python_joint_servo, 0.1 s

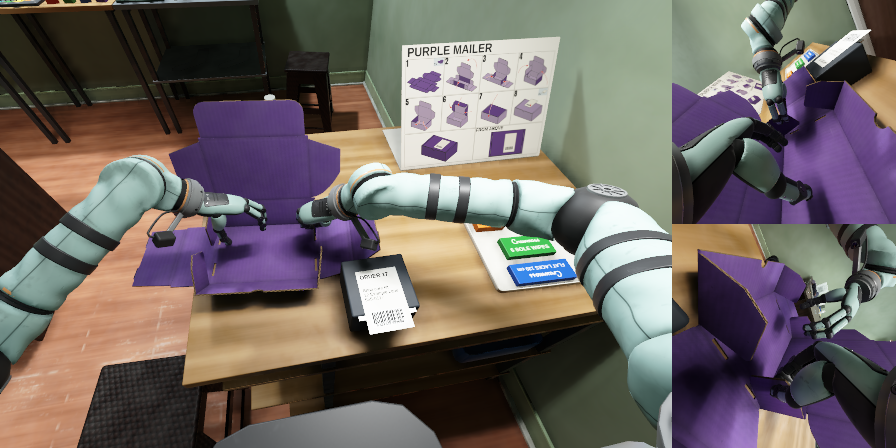R joints 64 45 -70 99 67 -43 -4, 525 -46 878, 41 -2 -91, 16 99 5, 0, tips 13 34 104, 17 45 104, 4 45 105. L joints 46 38 -33 92 103 -80 -9, 503 92 907, -3 -14 -99, -30 95 -12, 57, tips 13 -4 105, 17 -74 105, 3 -74 105. Torso joints 266. Base. Head -10 46. Camera 125 -14 1387, 61 -12 -79, -17 -99 2
right.servo_j([1.110, 0.793, -1.219, 1.726, 1.171, -0.759, -0.073])
right.gripper.move(0.000)
right.move_thumb(0.013, 0.034, 0.104)
right.move_index(0.017, 0.045, 0.104)
right.move_middle(0.004, 0.045, 0.105)
left.servo_j([0.799, 0.664, -0.574, 1.606, 1.791, -1.401, -0.161])
left.gripper.move(0.057)
left.move_thumb(0.013, -0.004, 0.105)
left.move_index(0.017, -0.074, 0.105)
left.move_middle(0.003, -0.074, 0.105)
torso.move(0.266)
base.move(0.000, 0.000, 0.000)
head.move(-0.173, 0.802)

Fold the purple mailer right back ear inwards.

right.servo_j([1.109, 0.790, -1.222, 1.717, 1.175, -0.758, -0.077])
right.move_thumb(0.017, 0.044, 0.100)
right.move_index(0.017, 0.040, 0.102)
right.move_middle(0.004, 0.041, 0.102)
left.servo_j([0.693, 0.750, -0.455, 1.694, 1.974, -1.352, -0.134])
left.gripper.move(0.052)
left.move_thumb(0.013, -0.006, 0.105)
left.move_index(0.017, -0.071, 0.105)
left.move_middle(0.003, -0.070, 0.105)
